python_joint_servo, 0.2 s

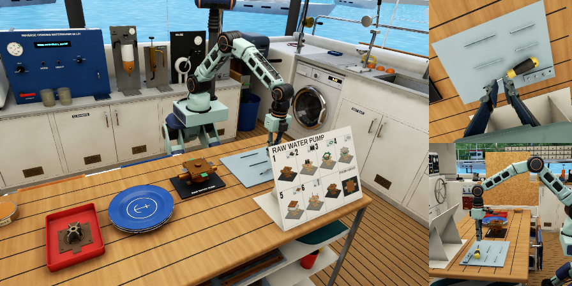R joints -8 38 4 81 -3 61 16, 591 104 97, 0 0 -100, 6 100 0, 16. Torso joints 237. Base. Camera 1389 -648 745, -75 43 -50, 47 88 5
arm.servo_j([-0.133, 0.657, 0.075, 1.421, -0.052, 1.062, 0.276])
arm.gripper.move(0.016)
torso.move(0.237)
base.move(0.000, 0.000, 0.000)

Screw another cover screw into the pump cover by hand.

arm.servo_j([-0.131, 0.720, 0.181, 1.333, -0.132, 1.097, -0.076])
